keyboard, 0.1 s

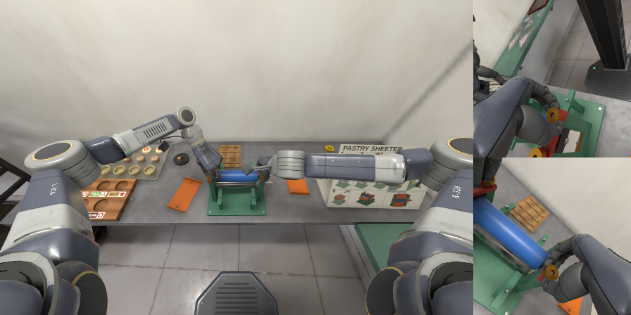R 102 511 357, 0 100 0, -14 0 99, 18, tips 16 32 124, 24 63 125, 6 66 125, -10 43 56, -22 42 51. L -104 510 359, 1 100 0, -74 0 68, 18, tips 17 -30 124, 24 -63 125, 7 -64 125, -10 -42 56, -22 -42 51. Base. Head 0 48. Camera 1528, 0 75 67, 100 0 0

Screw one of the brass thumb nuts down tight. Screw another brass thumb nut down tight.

R> d1 e9 x15 L> e9 x15
